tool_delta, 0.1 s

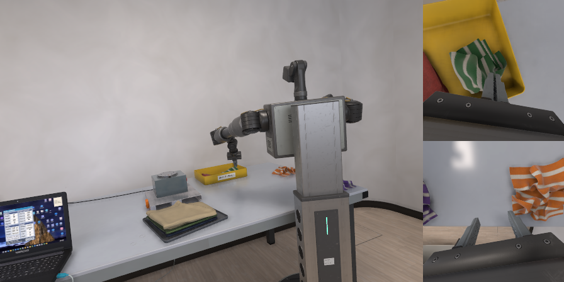R 618 428 1794, 0 100 0, -56 0 83, 62. L 148 447 1963, 7 89 45, 99 0 -16, 3. Base. Camera 545, -1 12 99, 99 11 0

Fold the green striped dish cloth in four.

R500500500 L515501467500498499501 B500500500
